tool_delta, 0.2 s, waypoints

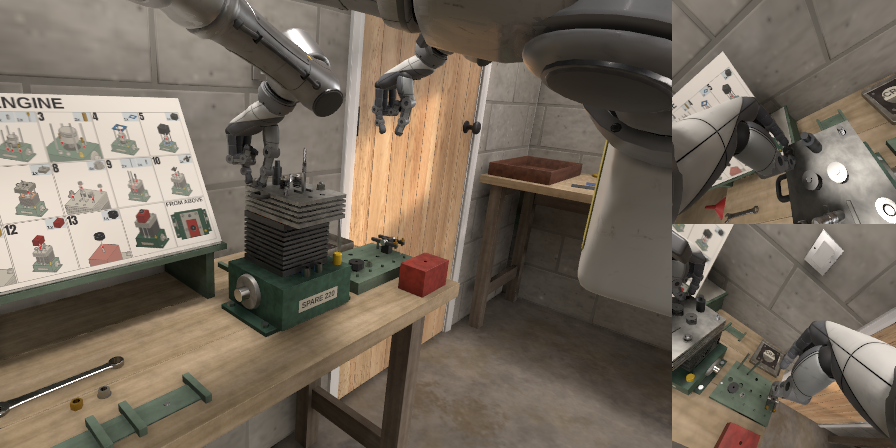R 118 70 930, 0 100 0, -73 0 69, 12, tips 15 31 134, 17 70 135, 7 47 80, -11 43 71. L -140 166 809, 1 100 1, 83 -1 -55, 8, tips 16 -33 134, 16 -68 136, 7 -47 80, -11 -43 71. Base. Camera 422, 2 29 96, 100 -6 0

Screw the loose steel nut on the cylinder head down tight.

R500500500500500500501t500499500i500500500m500500500r500500500 L501500500501499447501t500500500i500500500r500501500 B500500500
